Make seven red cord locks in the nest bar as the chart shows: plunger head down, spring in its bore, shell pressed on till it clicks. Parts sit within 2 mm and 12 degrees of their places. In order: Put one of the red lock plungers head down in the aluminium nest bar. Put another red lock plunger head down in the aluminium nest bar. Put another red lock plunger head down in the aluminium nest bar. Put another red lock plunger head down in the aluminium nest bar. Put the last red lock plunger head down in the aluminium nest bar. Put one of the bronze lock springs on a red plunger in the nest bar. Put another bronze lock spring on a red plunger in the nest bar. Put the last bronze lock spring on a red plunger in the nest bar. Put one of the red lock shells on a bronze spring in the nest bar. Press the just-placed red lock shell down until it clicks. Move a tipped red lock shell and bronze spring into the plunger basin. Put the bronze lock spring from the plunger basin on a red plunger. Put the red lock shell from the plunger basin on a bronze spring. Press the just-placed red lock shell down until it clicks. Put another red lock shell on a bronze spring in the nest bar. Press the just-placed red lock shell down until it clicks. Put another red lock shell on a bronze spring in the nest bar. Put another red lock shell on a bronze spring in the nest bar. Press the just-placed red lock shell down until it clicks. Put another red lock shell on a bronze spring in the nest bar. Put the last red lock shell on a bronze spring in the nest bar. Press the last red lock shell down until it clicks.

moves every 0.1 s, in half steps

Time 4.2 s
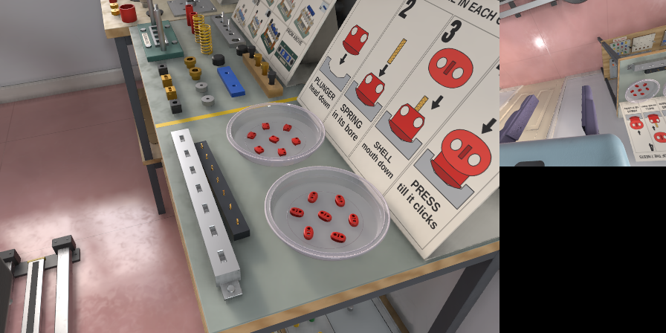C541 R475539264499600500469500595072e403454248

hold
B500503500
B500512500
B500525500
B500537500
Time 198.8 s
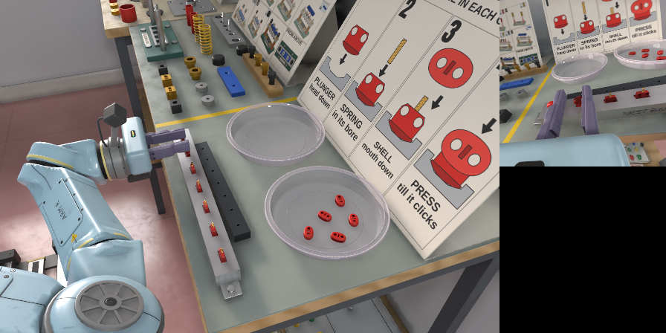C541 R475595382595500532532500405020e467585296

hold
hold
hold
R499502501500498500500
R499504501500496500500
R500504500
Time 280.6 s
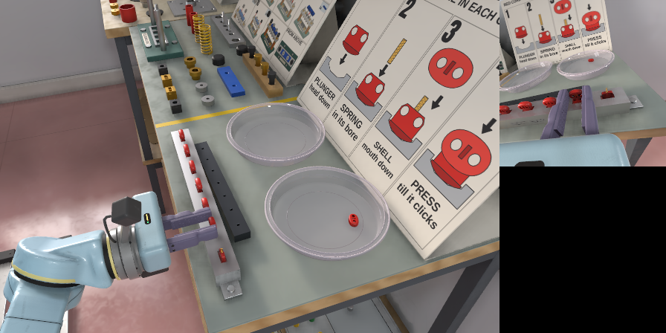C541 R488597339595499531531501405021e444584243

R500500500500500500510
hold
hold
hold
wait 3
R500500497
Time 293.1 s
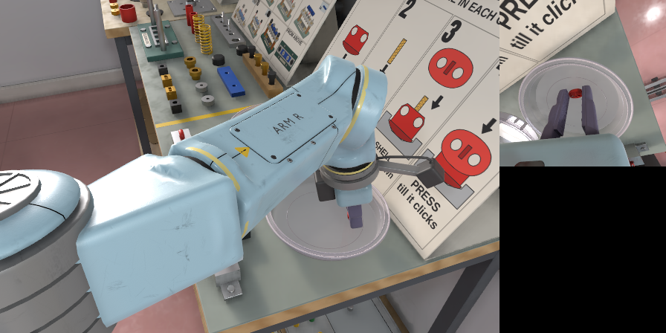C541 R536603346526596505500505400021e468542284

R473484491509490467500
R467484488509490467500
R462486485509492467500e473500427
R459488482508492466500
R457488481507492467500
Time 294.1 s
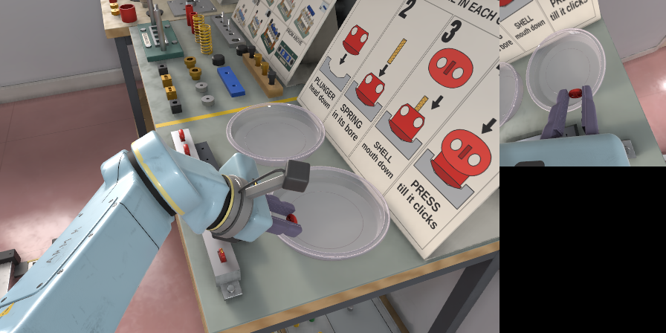C541 R513595337576560525521513403021e453549248

R452490481504496465500
R454492481504496465500
R457498481504496465500
R459498482504496465500
R464498485504498465500
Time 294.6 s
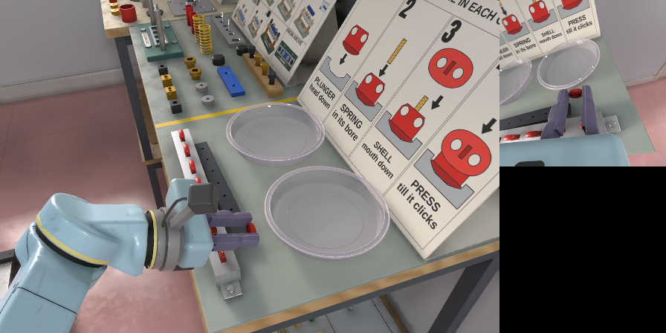C541 R500593332590531530529508405021e444567237

R467500485504498465500
R473502488504498465500
R479502490502498463500
R486504495502500463500e480546498
R490506496504500467500e494522503
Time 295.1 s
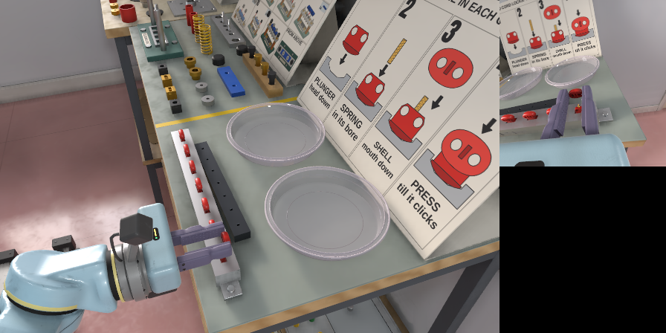C541 R493592329595498532532501405021e435584233

R492508500502500480500e500512503
R493508499500500492500
R497506500
hold
hold
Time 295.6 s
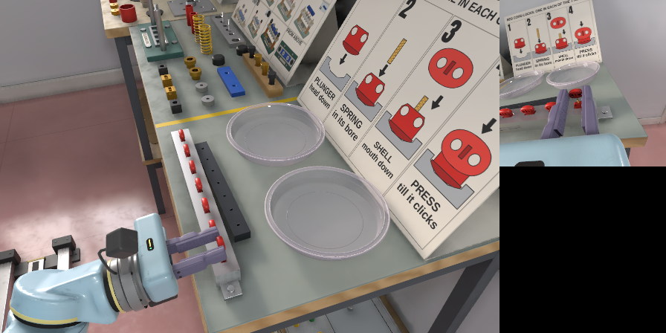C541 R492594329594489532532499405021e434585233

hold
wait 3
R500504500499502504500
R500508500497502509500
R500510500
R500508500
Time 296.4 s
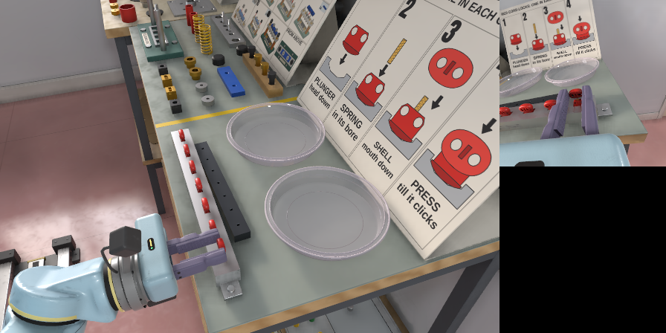C541 R492595329595493531531499405021e435586233

R500508500500502500500
R500506500
hold
hold
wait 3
R500500500500500500510
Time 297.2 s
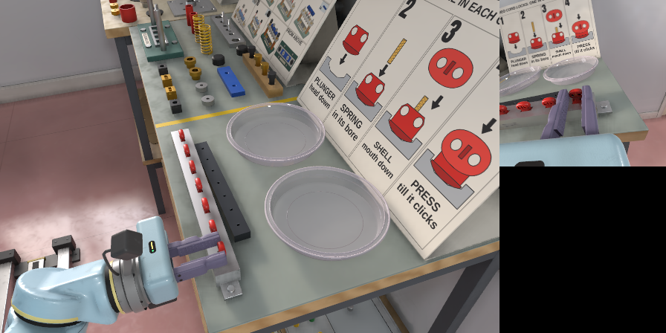C541 R492597329595493530530499405021e434587234

hold
hold
hold
hold
hold
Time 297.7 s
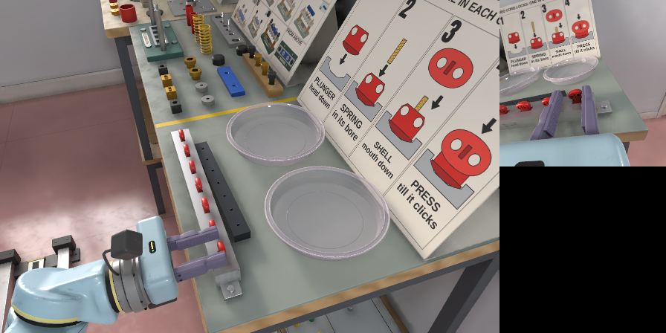C541 R492597329595493530530499405031e434587234

hold
R500500497
R501496496
R500492497500500500497
R500488500
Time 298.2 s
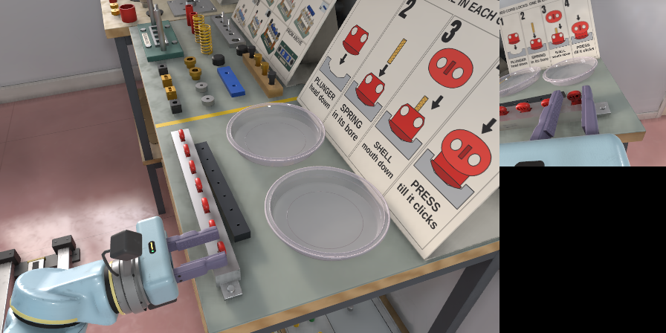C541 R492596328595493530530499405030e434586233

R500484500
R501486504499498504500
R502494510499498510500
R499500510500498511500
hold
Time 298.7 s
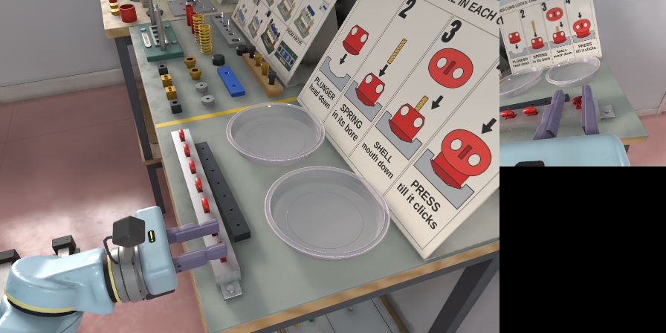C541 R492593330595499531531501405028e436583234

R499500501499500501500
hold
hold
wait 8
R500500500500500500485
hold
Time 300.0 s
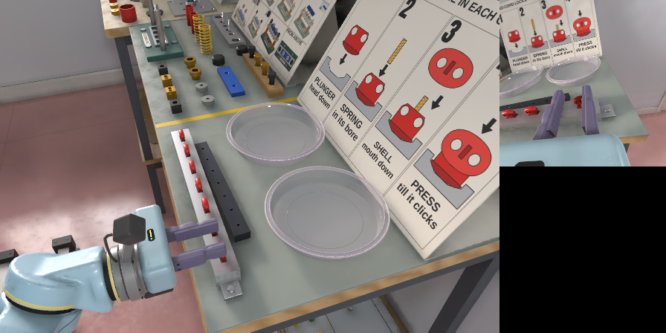C541 R492593330595500531531500405027e436583234

hold
hold
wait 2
R500502500
R500506500
hold
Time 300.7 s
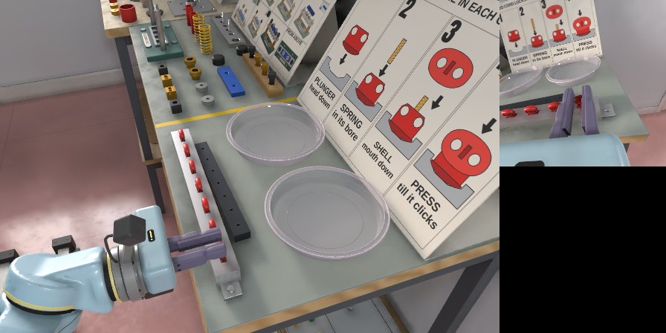C541 R492594330595500531531500405013e436583234

hold
hold
hold
hold
R500496500
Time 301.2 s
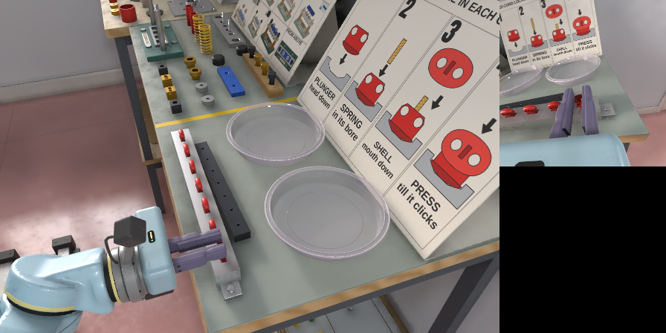C541 R492594330595500531531500405013e436584234

R500494500500500500507
hold
R500498500
hold
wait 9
R500500500500500500493
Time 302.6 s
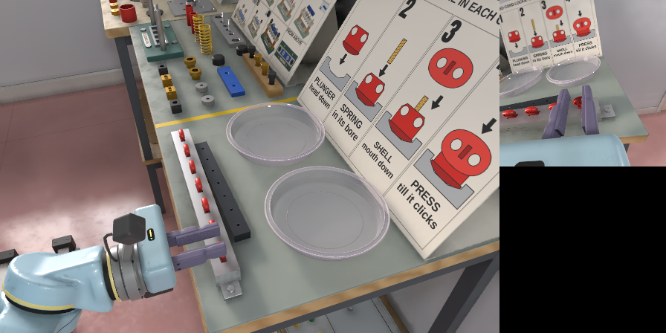C541 R492593330595500531531500405020e436583234

hold
hold
hold
hold
R500502500
R500504500
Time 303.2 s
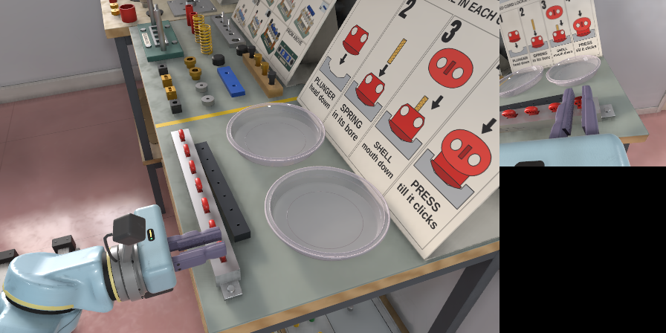C541 R492594330595500531531500405013e436583234

R500506500
R500506500
hold
hold
hold
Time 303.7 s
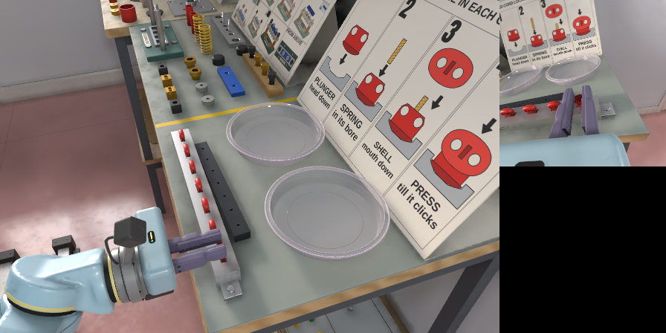C541 R492594330595500531531500405013e436584234

R500498500
R500494500
R500494500500500500507
R500496500
hold
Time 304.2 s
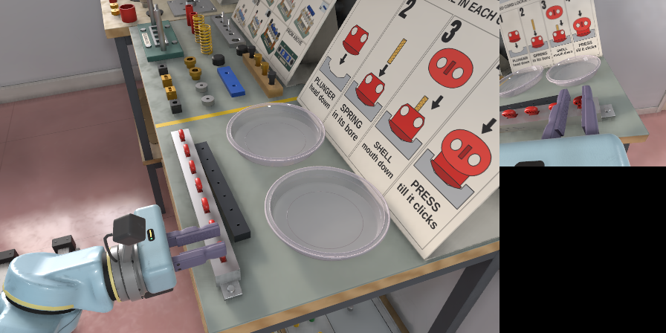C541 R492593330595500531531500405020e436583234

hold
hold
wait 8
R500500500487500496506
R499500499474500492500e517462503
R497502500470500491500
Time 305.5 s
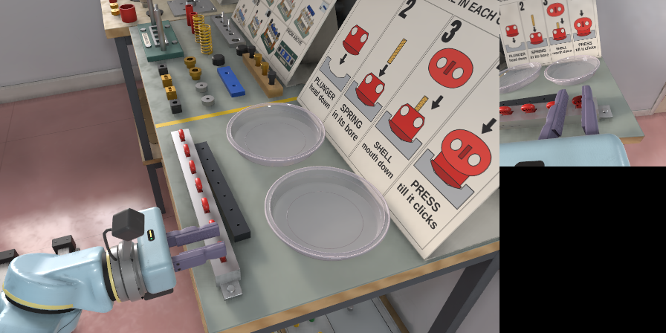C541 R492593330595500531531491406026e438580234

R500502500472500489500
R500502500481500493500
hold
hold
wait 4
R501504499
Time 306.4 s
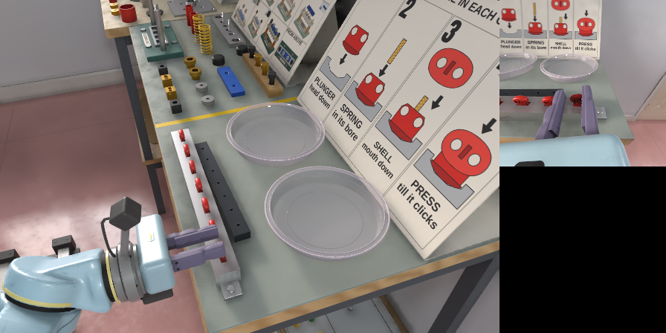C541 R492594330595500532531476408026e440575235

R501508499
R501508499
R501506499
R501504499
R500504500
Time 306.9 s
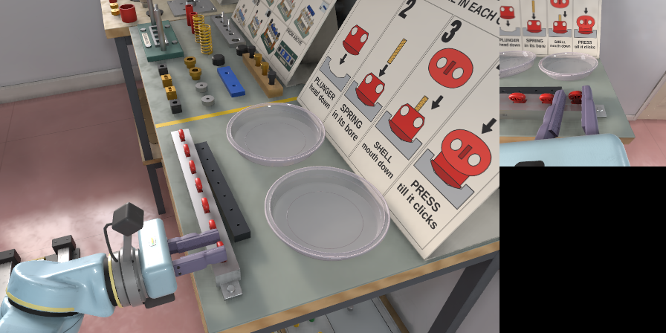C541 R492596330595500532531476408026e439576235

hold
R500502500
R500502500500500500493
hold
hold
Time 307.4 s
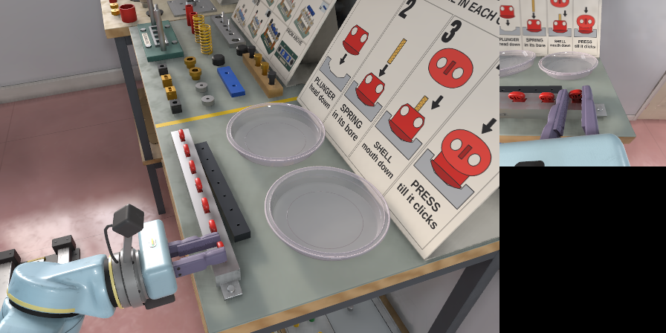C541 R492596330595500532531476408021e439577235

R500500500500500500496
hold
hold
hold
hold
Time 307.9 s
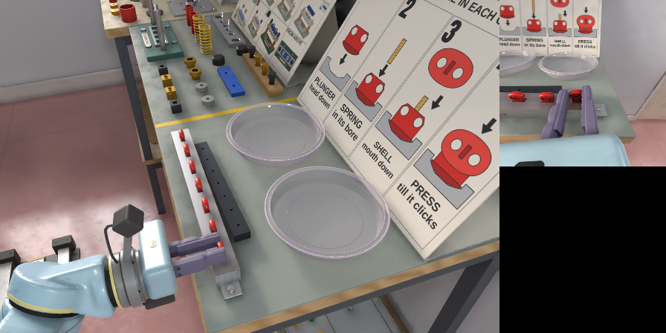C541 R492596330595500532531476408021e439577235

R501500499511500508500
R501502499523502517500
R500502497527502518500
R501502496524502515500
R500502497516500510500
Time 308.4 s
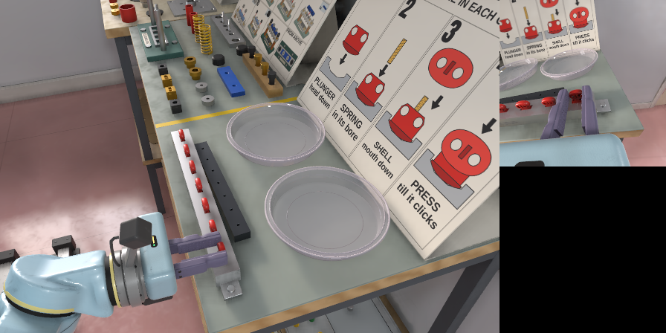C541 R492597329595506531531498405021e436581233

R500500500506500503500
hold
hold
hold
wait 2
R500500500500500500510
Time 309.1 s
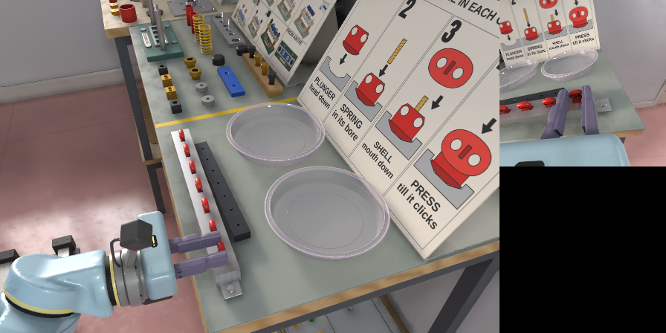C541 R492597329595506531531500405021e436582233

hold
hold
hold
hold
hold
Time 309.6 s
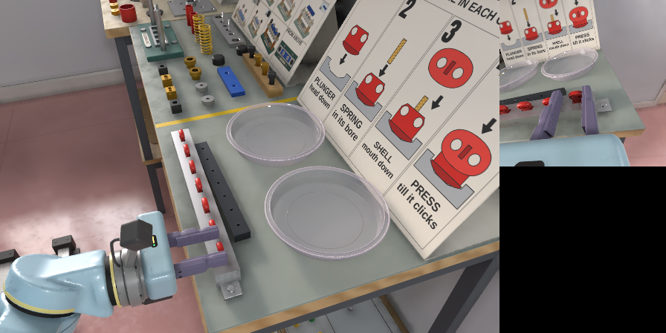C541 R492597329595506531531500405031e436582233

R501500499
hold
R500498497
R500494497500500500497
R501490499
